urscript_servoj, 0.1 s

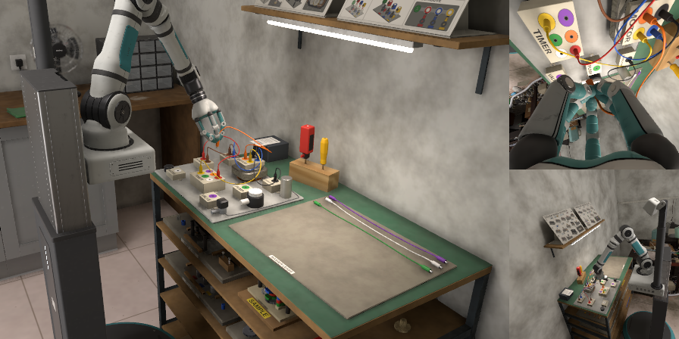R joints -32 20 122 -42 49 124, 490 117 201, 22 -45 -86, 42 -75 51, 2, tips 0 -8 139, 7 -3 145, 7 5 143, -9 5 143, -9 -5 146. Torso joints 750. Base. Camera -352 -1459 817, 50 78 -38, 85 -53 2
servoj([-0.5510, 0.3555, 2.1262, -0.7281, 0.8577, 2.1634])
rq_move(251)
set_thumb([0.000, -0.008, 0.139])
set_index([0.007, -0.003, 0.145])
set_middle([0.007, 0.005, 0.143])
set_ring([-0.009, 0.005, 0.143])
set_little([-0.009, -0.005, 0.146])
set_torso([0.750])
set_base([0.000, 0.000, 0.0000])

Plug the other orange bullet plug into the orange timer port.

servoj([-0.6104, 0.5209, 2.0954, -0.8215, 0.8421, 2.4144])
rq_move(206)
set_thumb([0.000, 0.010, 0.124])
set_index([-0.033, 0.011, 0.100])
set_middle([-0.018, -0.025, 0.104])
set_ring([0.017, -0.023, 0.106])
set_little([0.032, 0.012, 0.101])
set_base([0.000, 0.000, -0.0002])
